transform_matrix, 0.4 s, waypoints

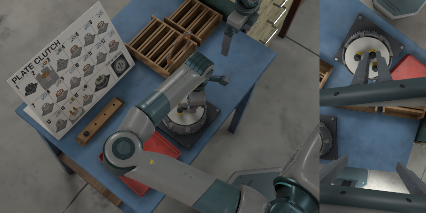R 511 -245 979, 0 0 -100, 0 -100 0, 128. L 491 25 893, 0 0 -100, -69 73 0, 18. Camera 191 574 2140, 28 -34 -90, -77 -63 0
right matrix: 1.000 0.000 -0.002 0.511 0.000 -1.000 0.001 -0.245 -0.002 -0.001 -1.000 0.979; gripper: 0.128
left matrix: -0.726 -0.688 0.000 0.491 -0.688 0.726 0.000 0.025 0.000 0.000 -1.000 0.893; gripper: 0.018

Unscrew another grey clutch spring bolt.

right matrix: 1.000 0.000 -0.001 0.511 0.000 -1.000 0.000 -0.245 -0.001 0.000 -1.000 0.979
left matrix: -0.963 0.269 -0.001 0.491 0.269 0.963 0.001 0.025 0.002 0.001 -1.000 0.893
